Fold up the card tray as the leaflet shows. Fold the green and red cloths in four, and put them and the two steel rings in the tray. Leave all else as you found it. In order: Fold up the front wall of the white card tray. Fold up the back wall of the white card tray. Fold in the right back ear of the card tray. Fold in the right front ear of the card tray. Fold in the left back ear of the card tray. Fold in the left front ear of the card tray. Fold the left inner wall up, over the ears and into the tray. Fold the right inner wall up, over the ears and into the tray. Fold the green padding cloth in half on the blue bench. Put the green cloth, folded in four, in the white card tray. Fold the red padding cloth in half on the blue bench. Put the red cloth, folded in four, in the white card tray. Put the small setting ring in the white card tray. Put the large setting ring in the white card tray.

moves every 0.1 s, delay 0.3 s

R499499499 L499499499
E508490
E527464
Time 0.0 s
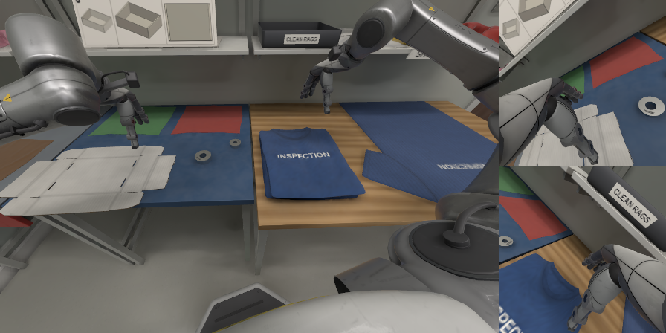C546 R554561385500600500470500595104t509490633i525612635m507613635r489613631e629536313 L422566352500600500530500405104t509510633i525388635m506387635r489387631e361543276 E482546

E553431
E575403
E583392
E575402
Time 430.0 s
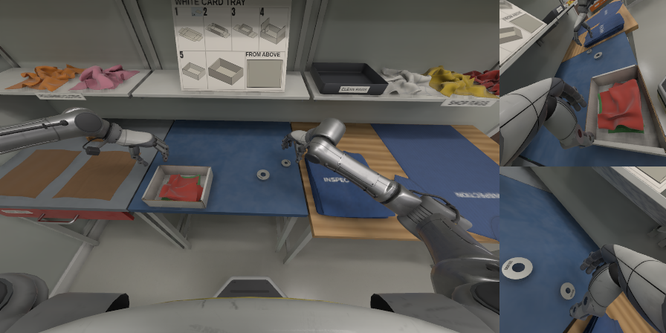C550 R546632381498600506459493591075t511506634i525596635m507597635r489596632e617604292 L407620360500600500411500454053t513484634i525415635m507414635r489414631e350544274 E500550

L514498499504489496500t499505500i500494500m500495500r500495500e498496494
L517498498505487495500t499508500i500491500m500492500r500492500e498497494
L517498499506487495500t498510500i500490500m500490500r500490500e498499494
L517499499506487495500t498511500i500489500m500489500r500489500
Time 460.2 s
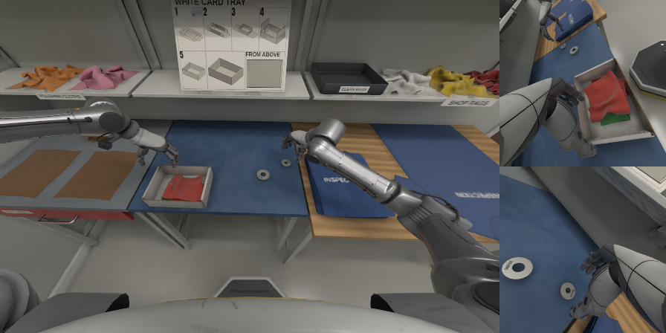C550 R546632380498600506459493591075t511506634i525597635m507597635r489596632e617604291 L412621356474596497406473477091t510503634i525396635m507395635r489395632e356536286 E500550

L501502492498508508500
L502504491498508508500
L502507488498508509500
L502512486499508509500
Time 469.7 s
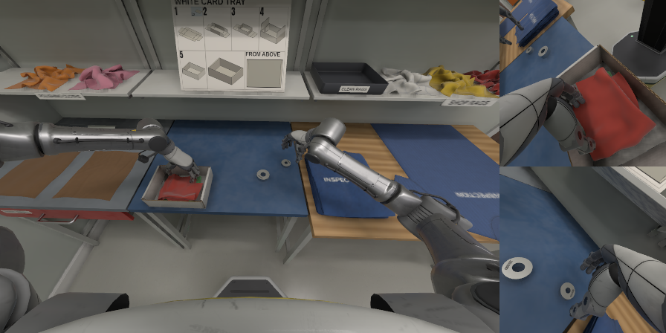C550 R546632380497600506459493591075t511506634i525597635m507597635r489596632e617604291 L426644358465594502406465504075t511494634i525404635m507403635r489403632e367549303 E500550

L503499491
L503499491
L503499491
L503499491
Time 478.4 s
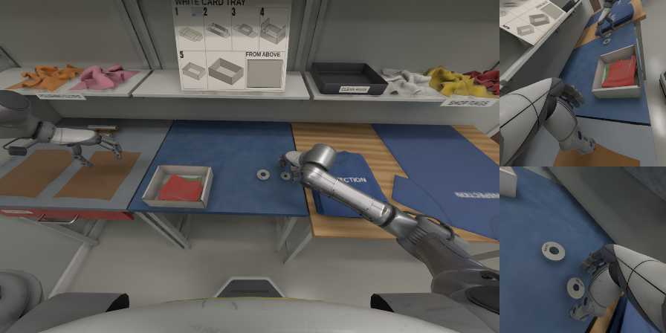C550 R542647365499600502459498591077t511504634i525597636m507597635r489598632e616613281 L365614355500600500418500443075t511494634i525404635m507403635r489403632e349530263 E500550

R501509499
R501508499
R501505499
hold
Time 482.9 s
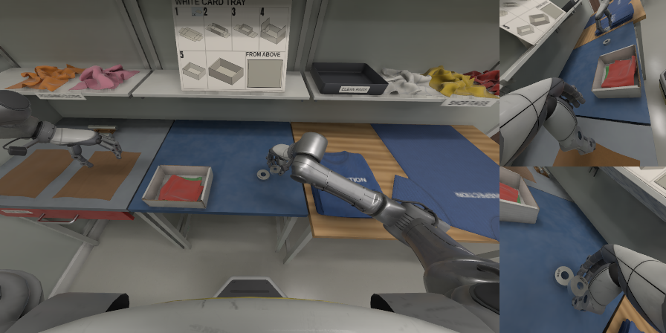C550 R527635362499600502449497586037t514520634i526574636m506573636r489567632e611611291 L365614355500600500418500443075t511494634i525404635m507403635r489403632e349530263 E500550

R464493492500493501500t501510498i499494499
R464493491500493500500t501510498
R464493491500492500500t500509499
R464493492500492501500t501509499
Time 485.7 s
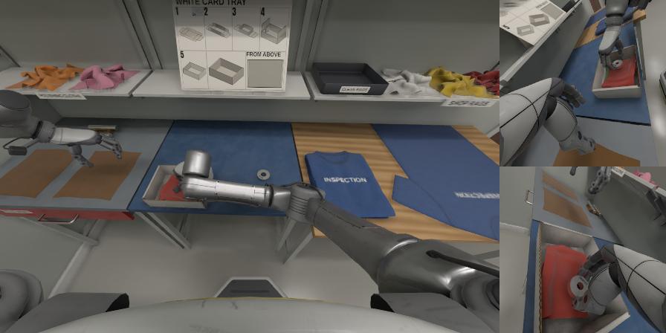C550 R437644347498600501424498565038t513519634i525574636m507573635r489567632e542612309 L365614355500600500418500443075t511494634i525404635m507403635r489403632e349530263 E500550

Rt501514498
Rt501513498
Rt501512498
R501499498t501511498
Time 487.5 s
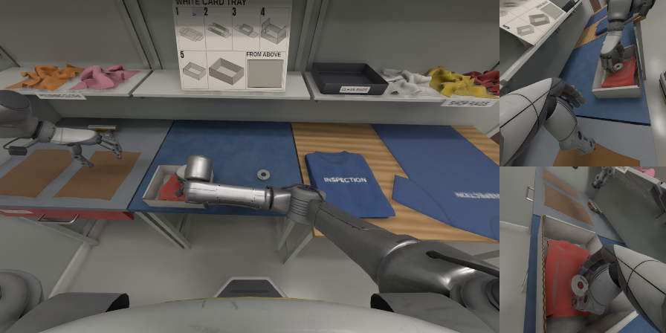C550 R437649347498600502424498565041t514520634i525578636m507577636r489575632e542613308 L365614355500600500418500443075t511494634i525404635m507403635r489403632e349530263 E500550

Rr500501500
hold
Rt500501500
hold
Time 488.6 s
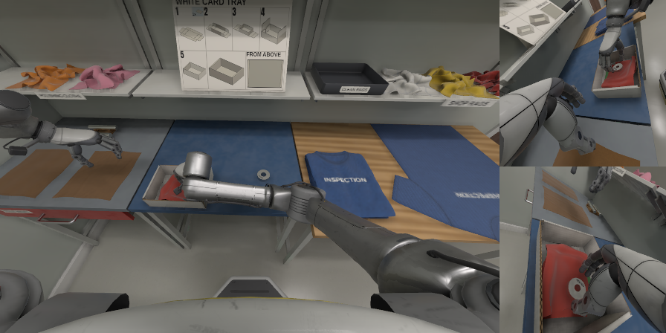C550 R437644347498600502424497565058t513514634i525588636m507588636r489588631e542612309 L365614355500600500418500443075t511494634i525404635m507403635r489403632e349530263 E500550

hold
hold
R502482499t499497500i500503500m500504500r500504500
R504467500t499493500i500507500m500507500r500507500
R515468502t498490500i500510500m500510500r500510500
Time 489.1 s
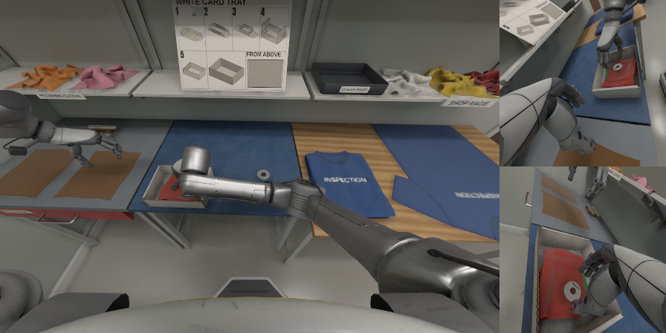C550 R437640347498600502424497565058t513514634i525588636m507588636r489588631e542610311 L365614355500600500418500443075t511494634i525404635m507403635r489403632e349530263 E500550

R528479505t498489500i500511500m500511500r500511500
R537489507t498490500i500509500m500510500r500510500
R541497507e534501504
R542501507
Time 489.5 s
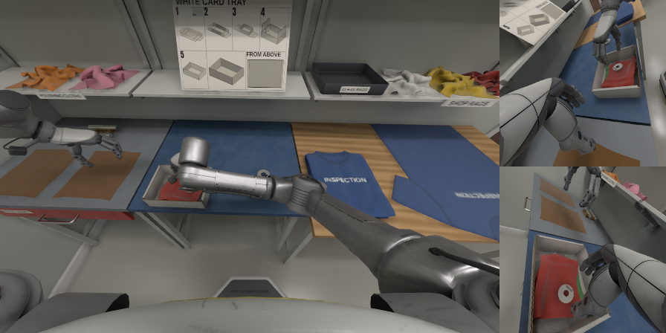C550 R439630348498600502424497565070t512508634i525595636m507594636r489595631e543607314 L366614355500600500418500443075t511494634i525404635m507403635r489403632e349530263 E500550

R541501508
R541501508
R541501508
R541502508
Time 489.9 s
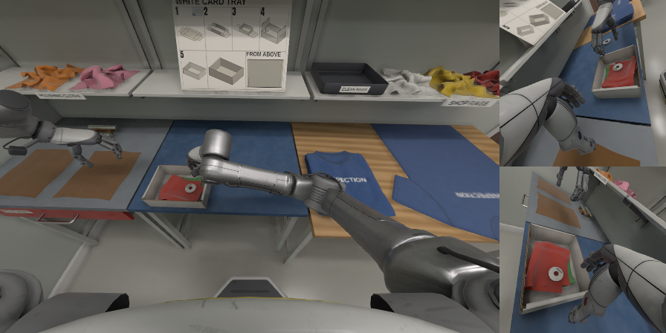C550 R456628351498600502424497565089t510498634i525603636m507604636r489605631e557608315 L365613355500600500418500443075t511494634i525404635m507403635r489403632e349530263 E500550

R541504508
R540506509500502500500
R539508510
R538509510499502499500
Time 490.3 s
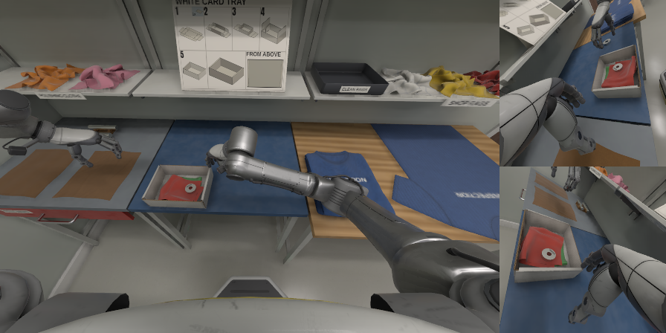C550 R473628354498600502424497565090t510498634i525603636m507604636r489605631e573609312 L365613355500600500418500443075t511494634i525404635m507403635r489403632e349530263 E500550

R539510511500503499500
R539509511500503500500
R539509510500502500500
R539509510500502500500
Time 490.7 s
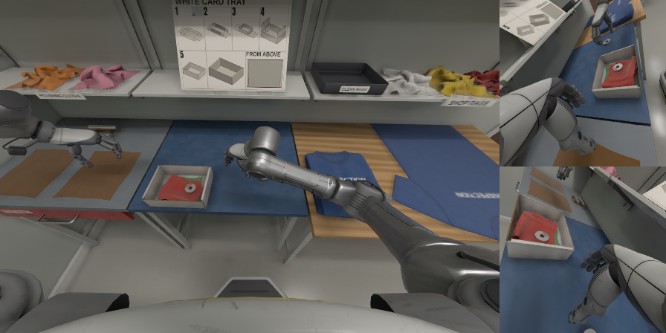C550 R489632359498600502425497567090t510498634i525603636m507604636r489605631e586610308 L365613355500600500418500443075t511494634i525404635m507403635r489403632e349530263 E500550

R538511510500502500500
R532518509500502500500
R524524506500502500500
R513520502
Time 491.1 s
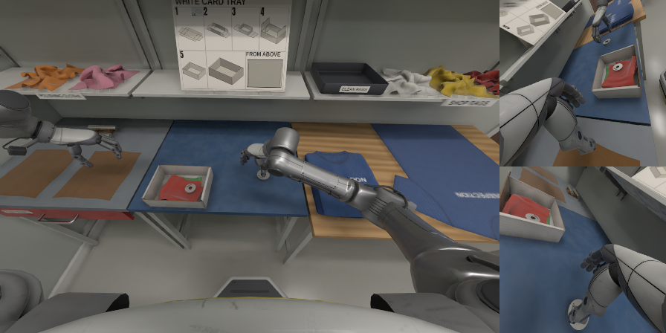C550 R506636363498600502428497569090t510498634i525603636m507604636r489605631e599609302 L365613355500600500418500443075t511494634i525404635m507403635r489403632e349530263 E500550

R505511500
R501504499
R500501499
hold
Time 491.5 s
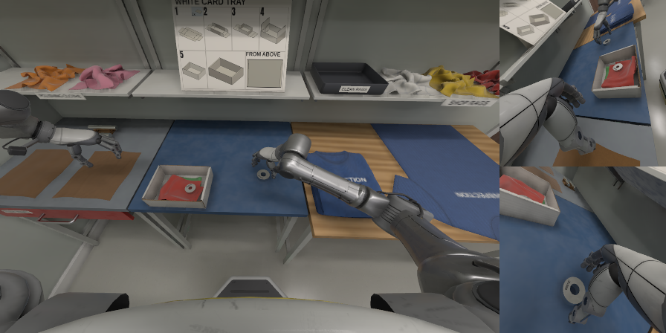C550 R516645366498600502430497571090t510498634i525603636m507604636r489605631e605611296 L365613355500600500418500443075t511494634i525404635m507403635r489403632e348530263 E500550

hold
R501503499
R501507499
R501510499
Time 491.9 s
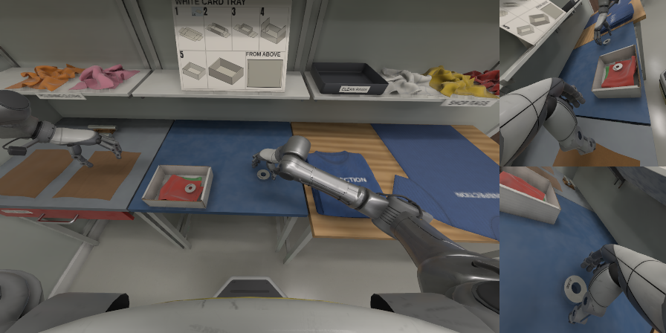C550 R516646367498600502430497571090t510498634i525603636m507604636r489605631e604611296 L365613355500600500418500443075t511494634i525404635m507403635r489403632e349530263 E500550

R501510499
R501510499
R501508499
R501505499
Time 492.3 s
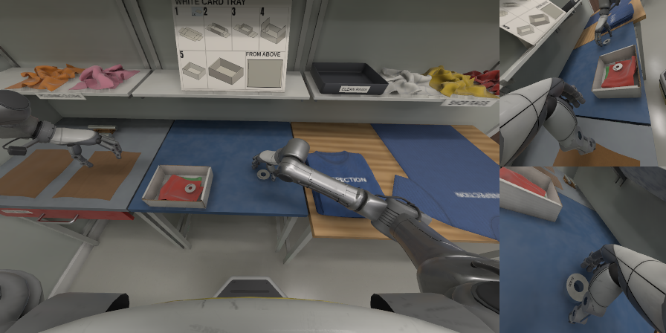C550 R516649367498600502430498571090t510498634i525603636m507604636r489605631e604612295 L365613355500600500418500443075t511494634i525404635m507403635r489403632e349530263 E500550

hold
hold
Rt500501500i500499500m500499500r500498500
Rt501504500i500496500m500495500r500494500
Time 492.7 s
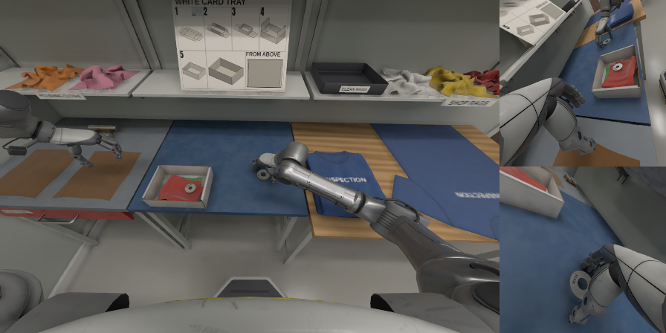C550 R516653366498600502430498571090t510498634i525603636m507604636r489605631e604614294 L365613355500600500418500443075t511494634i525404635m507403635r489403632e349530263 E500550

Rt501508500i500492500m500492500r500491500
Rt502511500i500490500m500490500r500490500
Rt502512500i500489500m500489500r500489500
Rt502512500i500489500m500489500r500489500
Rt502512501i500489500m500489500r500489500
Rt502511501i500495500m500495500r500495500
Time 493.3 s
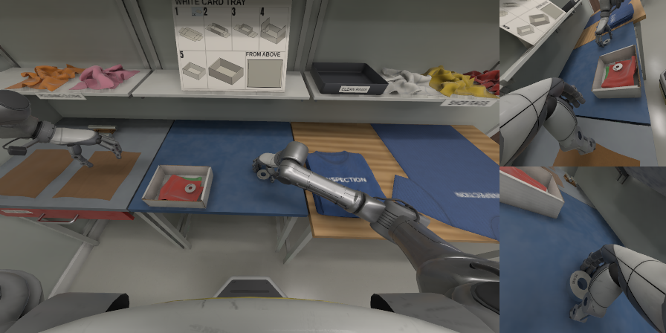C550 R516652366498600502430498571074t511505634i525594636m507595636r489594631e604614294 L365613355500600500418500443075t511494634i525404635m507403635r489403632e349530263 E500550

Rt502510500i500499500m500494500r500495500
Rt500504499i499497499m500499499r500496500
Rt500512498i499491498m500496498
Rt501522496i499486498m500494498
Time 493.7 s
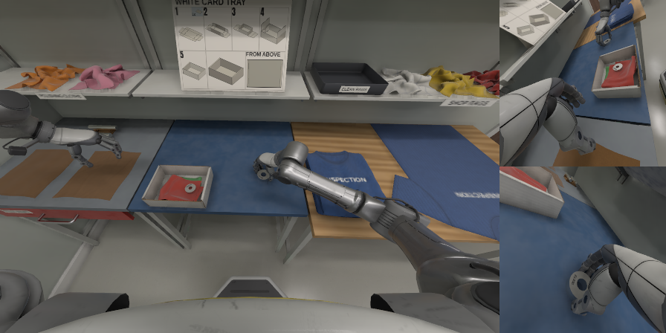C550 R516652367499600502430498571054t512514634i525584636m507584636r489583631e603614294 L365613356500600500418500443075t511494634i525404635m507403635r489403632e349530263 E500550

Rt501524496i499487498m500493499
Rt502527495i499484498m499491499r500499500
Rt502527495m499490498r500496500
Rt502527495i499483497
Rt502527495i498484497m500491498r500497500
Rt501525495i498485497m500492498
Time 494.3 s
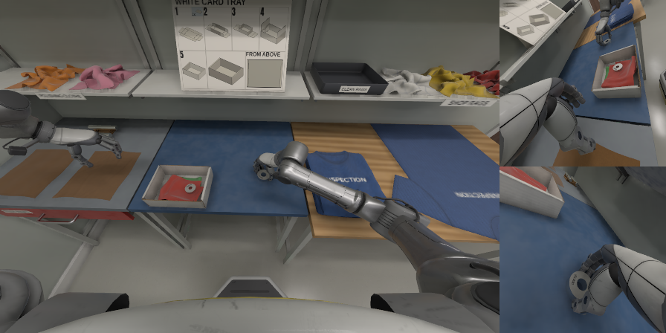C550 R516652367499600502430498571050t513516634i525582635m506582635r489579631e603614294 L365613356500600500418500443075t511494634i525404635m507403635r489403632e349530263 E500550

R501497499t501524496i498486497
R501493499t501523496
R500488500t501522496i499487497
R500485499t501522497m500493499
R500482499t501521497i499487498
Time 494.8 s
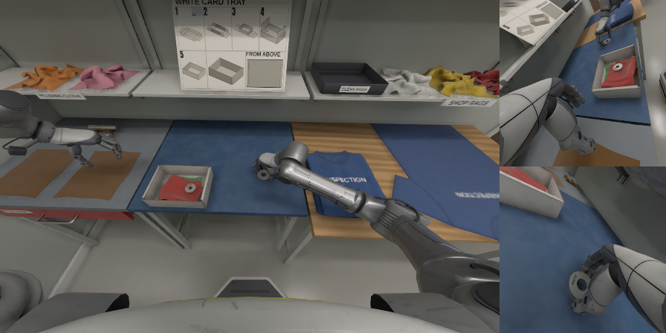C550 R516652366498600502430498571050t513516634i525581636m506582635r489575631e604614294 L365613355500600500418500443075t511494634i525404635m507403635r489403632e349530263 E500550

R500481499t501521497
R500487499t500521497i499488498m500493498
Rt500520497
Rt500518497i499489498
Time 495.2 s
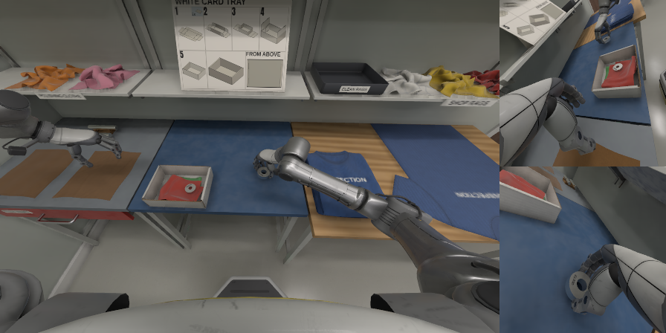C550 R516647366498600502430497571050t513515634i525581635m506582636r489575631e604612295 L365613355500600500418500443075t511494634i525404635m507403635r489403632e349530263 E500550

Rt500518497m500494498
R499496499t500517497
R492486497t500517497
R484476494t500518497
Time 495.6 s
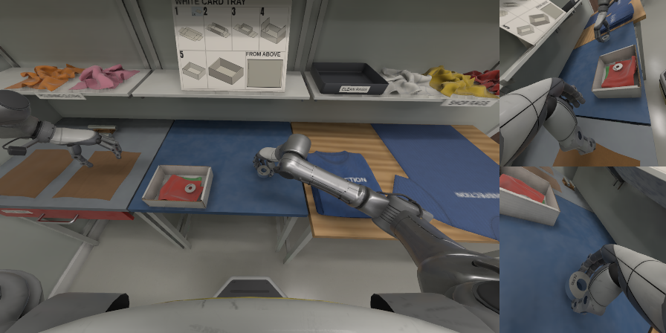C550 R516644366498600502430498571050t513515634i525582636m507582636r489575631e604611296 L365613355500600500418500443075t511494634i525404635m507403635r489403632e349530263 E500550

R478474492t500520497i499488498m500493499
R474477491t500521497e482494517
R471483491t500521497
R469487491t500521497m500493498
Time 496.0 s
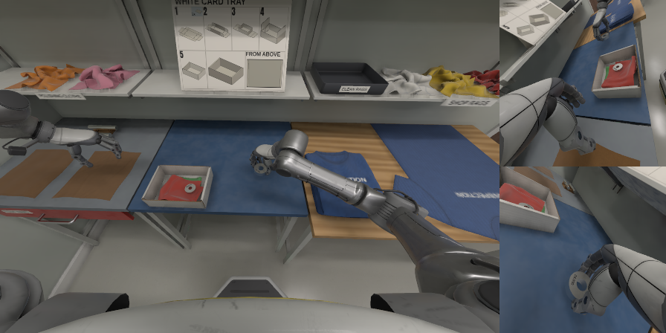C550 R511638365498600502430497571050t513515634i525581636m507582635r489575631e602610299 L365613355500600500418500443075t511494634i525404635m507403635r489403632e349530263 E500550

R468489490t500519497
R468490490t500518497
R467490490t500518497i498489498
R467491490t500517497m500494498
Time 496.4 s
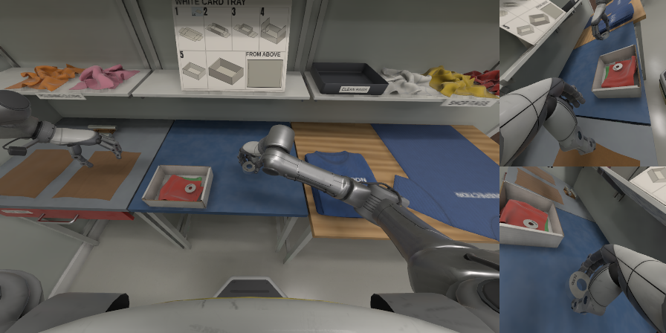C550 R498632362498600502430498571050t513516634i526582636m507582636r489575631e594609305 L365614355500600500418500443075t511494634i525404635m507403635r489403632e349530263 E500550

R467491490t500517497
R468491491t500518497i499489498
R467493491t500520497i499488498m500493499
R467495491t500522496i499487497m500493498
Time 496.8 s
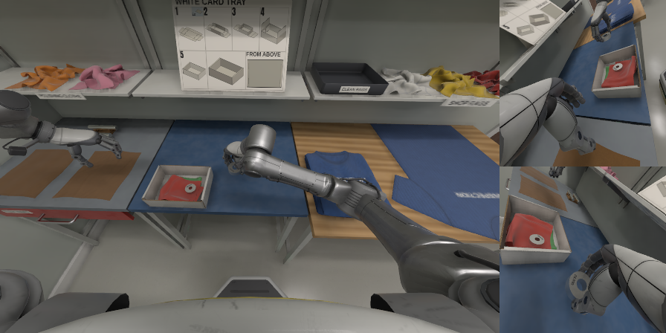C550 R485629358498600502430498571050t513515634i525582636m507582636r489575631e582609310 L365614355500600500418500443075t511494634i525404635m507403635r489403632e349530263 E500550

R467496492t500522496
R466497492t500522497
R466498492t500522497
R466498492t500522497
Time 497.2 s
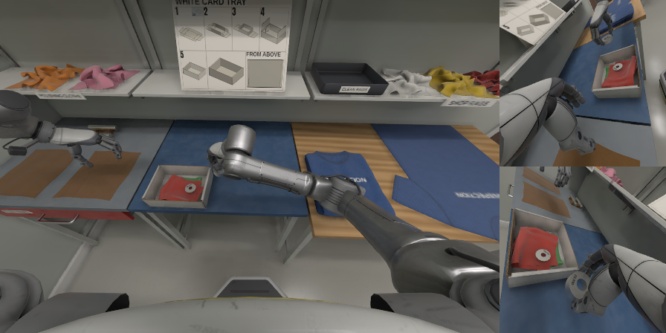C550 R471627355498600502430498571050t513515634i525581636m507582636r489575631e569609313 L365614355500600500418500443075t511494634i525404635m507403635r489403632e349530263 E500550

R466498492t500522496
R466497492t500522496i499487498
R467497493t500521497e470492502
R467498492t499521497i499488498e470491501
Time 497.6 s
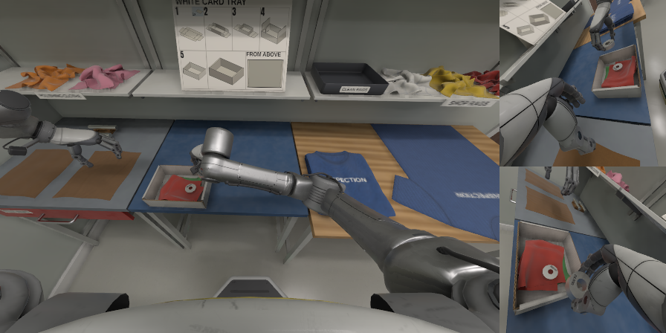C550 R456627353499600501430498571050t513515634i525581635m507582635r489575631e555608314 L365614355500600500418500443075t511494634i525404635m507403635r489403632e349530263 E500550

R467498492t499520497e471488502
R466498492t499520497e474479508
R466498492t499520497e476472512
R468500493t499519497e477469512
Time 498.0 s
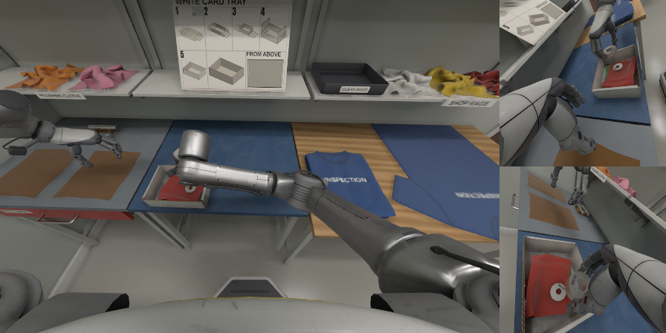C550 R441627350499600501430498571050t513516634i526581636m507582635r489575631e542605315 L365614355500600500418500443075t511494634i525404635m507403635r489403632e349530263 E500550

R474509494t499519497e482473510
R482520496t499519497e488480507
R492528497t499519497i498489498e495486506
R499530498t499519497e499490505
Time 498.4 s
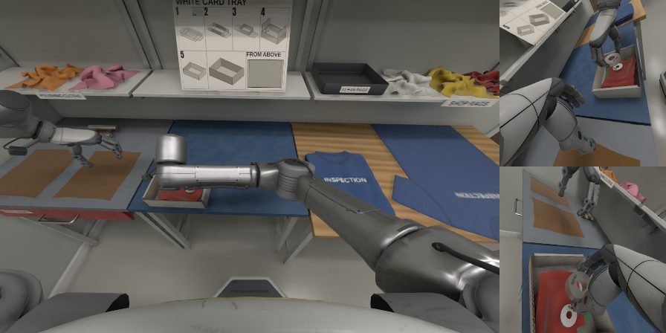C550 R426627347499600502430498571050t513515634i526581636m507582635r489575631e532595319 L366614355500600500418500443075t511494634i525404635m507403635r489403632e349530263 E500550

R503523499t499519497e500493504
R503514500t499519497i499488498e499496502
R502510499t499520497e498496502
R501509499t499520497e497496501
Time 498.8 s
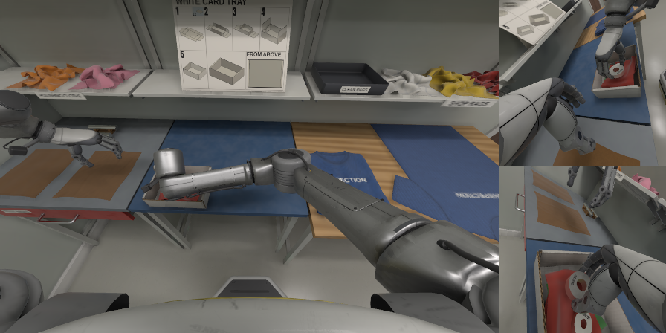C550 R421640346499600502430498571050t513515634i525582636m507582635r489575631e529588321 L366614355500600500418500443075t511494634i525404635m507403635r489403632e349530263 E500550

R501509499t499520497e497496501
R502508499t499520497e497496501
R502505499t499519497e497498500
Rt499519497
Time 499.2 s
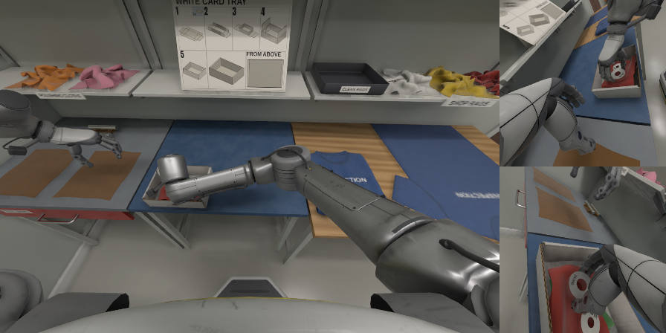C550 R421645346498600502430497571050t513515634i525581636m507582635r489575631e529587322 L366614355500600500418500443075t511494634i525404635m507403635r489403632e349530263 E500550

Rt499519497
Rt499519497
Rt499519497
R501499499t502520497i499487498m499492499r500498500e497497500
R501501499t502520497e496494501
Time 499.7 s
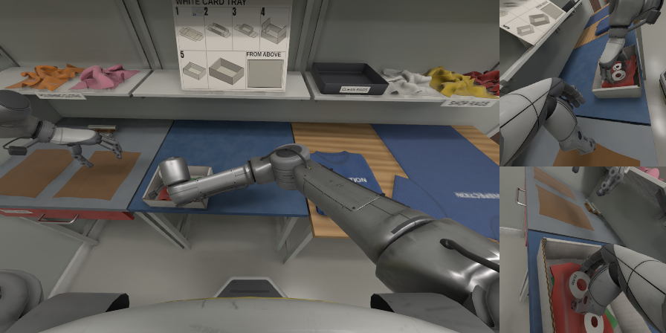C550 R421648346498600502430498571050t513515634i525581636m507582635r489575631e529586323 L366614355500600500418500443075t511494634i525404635m507403635r489403632e349530263 E500550

Rt502520497e497495501
Rt502520497m500492498
Rt501519497i498488498
Rt501518498
R501499499t501517498i498489498m500493498
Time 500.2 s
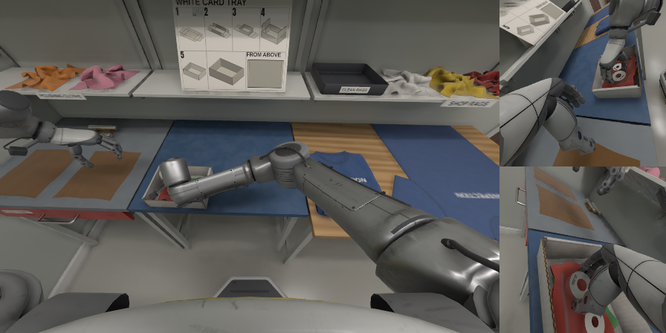C550 R421649346498600502430497571050t513515634i526581636m506582636r489574631e529584323 L366614355500600500418500443075t511494634i525404635m507403635r489403632e349530263 E500550

Rt501511499i499494499m500497499r500505501
Rt500501500i500505500m500506499r500514501
Rt499493500i500512500m500510500r500520500
Rt499492500i500512500m500512500r500516499
Rt499492500i500509500m500509500
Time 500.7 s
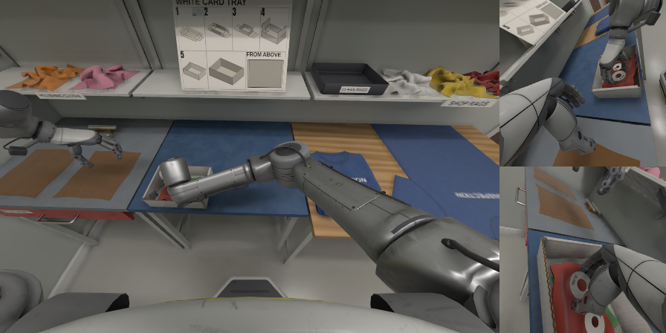C550 R421649346498600502430498571050t513515634i525581636m507582636r489574631e529584323 L366614355500600500418500443075t511494634i525404635m507403635r489403632e349530263 E500550

Rt499497500i500503500m500504500
hold
Rm500499500
hold
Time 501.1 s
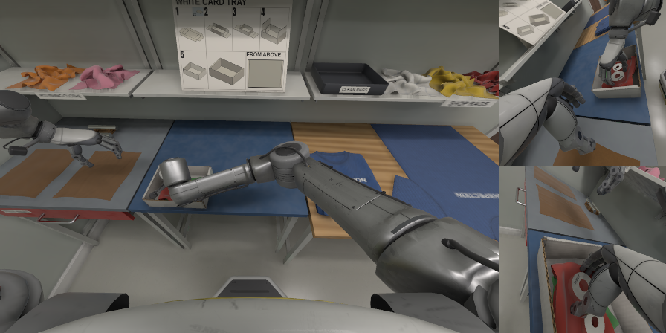C550 R421648346498600502430497571069t512508634i525594636m507594636r489594631e529584323 L366614355500600500418500443075t511494634i525404635m507403635r489403632e349530263 E500550

Rt500503500r500497500
Rt500507500i500497500m500498500r500495500
Rt500510500i499495500
Rt500508500m500497500r500497500
Rt500504499i500496499m500496499r500496500
Rt500502499m500496499r500495500
Ri500498500m500496500r500495500
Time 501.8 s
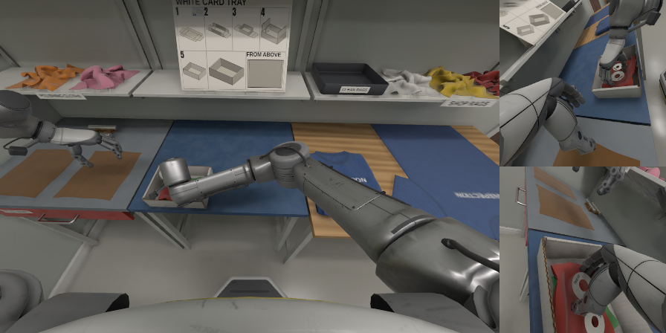C550 R421649346498600502430497571061t513515634i525591636m507593636r489590631e529584323 L366614355500600500418500443075t511494634i525404635m507403635r489403632e349530263 E500550

Rt499494500i500502500m500501500r500504500
Rt498489500i500506500m500506500r500509500
Rm500507500
R501495499t499495500i500504500m500504500r500505500e497493502
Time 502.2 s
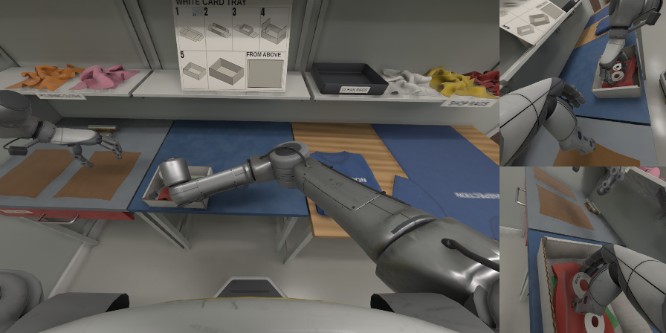C550 R421649346498600502430497571056t513517634i525588635m507589635r489585631e529584323 L366614355500600500418500443075t511494634i525404635m507403635r489403632e349530263 E500550

R501487499e497482507
R501482499t500501500e497474509
R501480499e497474508
R501484499e497483505
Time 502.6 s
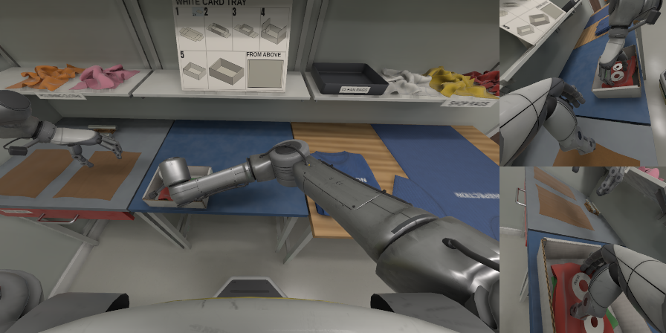C550 R421647346498600502430497571072t511507634i525594635m507595635r489594631e529583324 L366614355500600500418500443075t511494634i525404635m507403635r489403632e349530263 E500550

R501492499
R501497499
hold
hold
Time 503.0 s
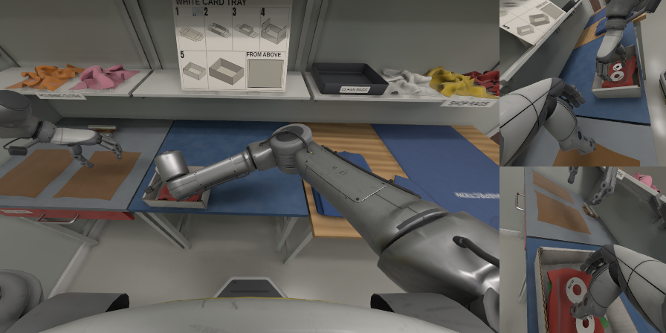C550 R421640346498600502430497571071t512507634i525594635m507595635r489595631e528574327 L366614355500600500418500443075t511494634i525404635m507403635r489403632e349530263 E500550

R503482499
R505466499
R510460500
R513465500e511475509
R510478500e506484505
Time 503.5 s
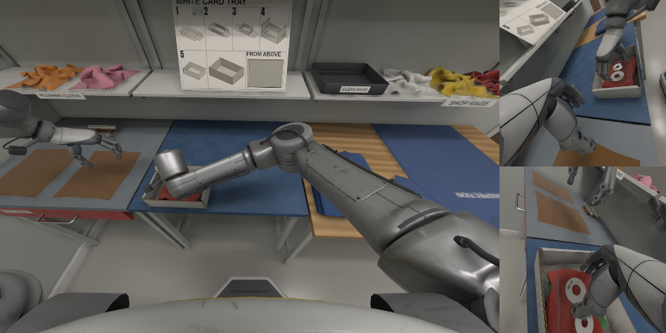C550 R421638346498600502430497571071t512508634i525594635m507595635r489595631e529572328 L366613355500600500418500443075t511494634i525404635m507403635r489403632e349530263 E500550

Re501494501
L501499499
hold
R504498500t500499500i500501500m500501500r500501500
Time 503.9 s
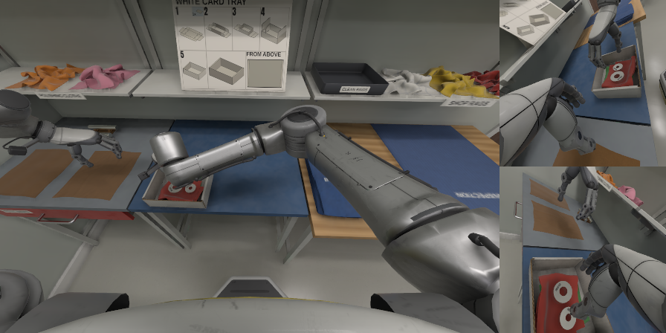C550 R425624347498600502430497571071t512508634i525594635m507595635r489595631e534564332 L365614355500600500418500443075t511494634i525404635m507403635r489403632e349530263 E500550

R518494501t499495500i500505500m500504500r500505500
R533491503t499492500i500508500m500508500r500508500
R540490505t498490500i500510500m500510500r500510500
R541490505t498489500i500511500m500511500r500510500e536492507
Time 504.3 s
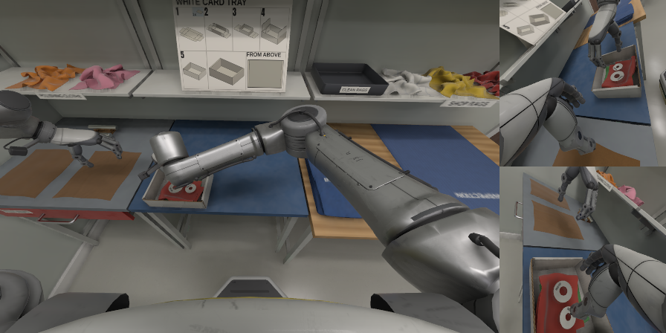C550 R426624347498600502430497571071t512507634i525594635m507595635r489595631e534563332 L366614355500600500418500443075t511494634i525404635m507403635r489403632e349530263 E500550

R540490504t498490499i500507501m500510500r500511500e536491505
R540490504m500507500e537490504
R540491504499500499500i500503500
R540492504
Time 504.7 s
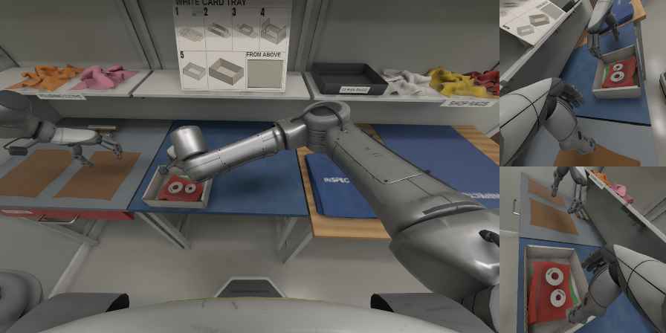C550 R440621349498600502430497571093t510496634i525606635m507606635r489606631e549561335 L366614355500600500418500443075t511494634i525404635m507403635r489403632e349530263 E500550

R541492504
R541492504499500499500
R541492504e537488495
R541492504499500499500e535486494
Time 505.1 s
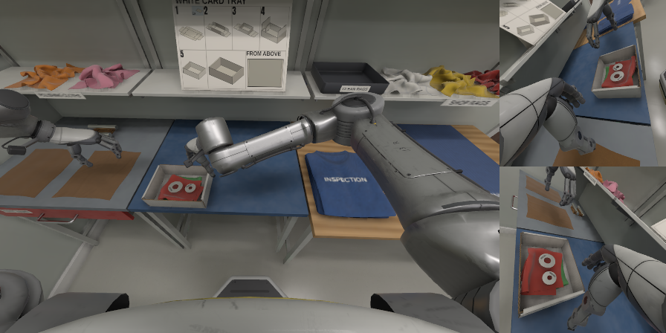C550 R457616351498600502430497571104t509490633i525611635m507613635r489613631e566557335 L365613355500600500418500443075t511494634i525404635m507403635r489403632e349530263 E500550

R541493504 Le501500505
R540493504499500499500
R541492504
R538493503499500499500
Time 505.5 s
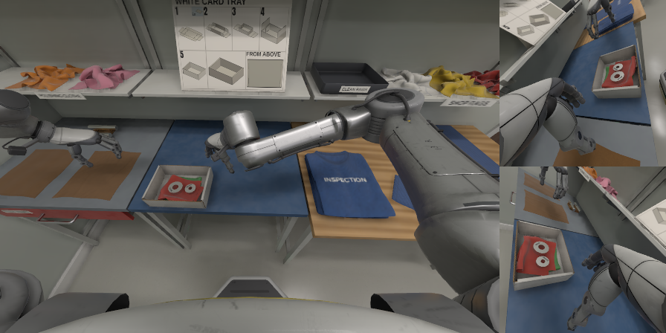C550 R474614353499600501430498571104t509490633i525610636m507613635r489613631e582553333 L365613355500600500418500443075t511494634i525404635m507403635r489403632e349530263 E500550

R523495502
R508498500
hold
R500499499
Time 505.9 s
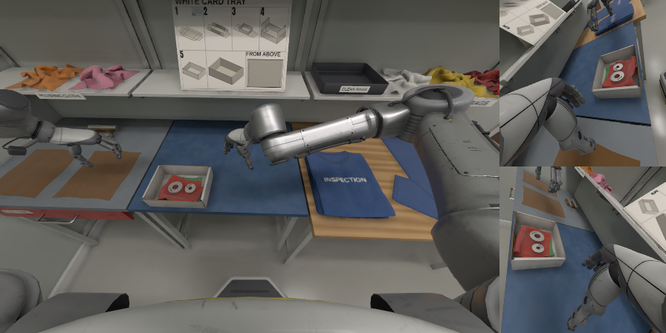C550 R491611354500600501430499571104t509490633i525610636m507613635r489613631e598549328 L365613355500600500418500443075t511494634i525404635m507403635r489403632e349530263 E500550

hold
hold
hold
hold
